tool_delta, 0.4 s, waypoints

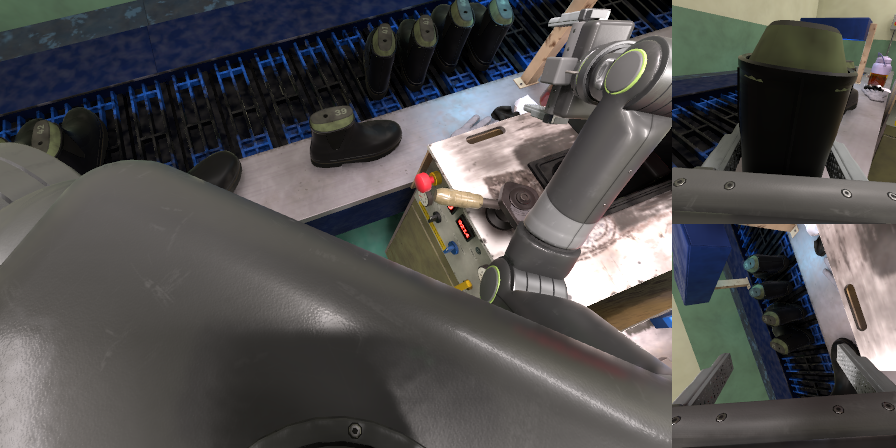R 330 377 411, 4 64 77, -3 77 -64, 110. L -384 670 313, 57 7 82, 82 0 -57, 72. Camera 803, 0 93 37, 100 0 0

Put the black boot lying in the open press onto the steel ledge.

R500500500 L472500502500501500490
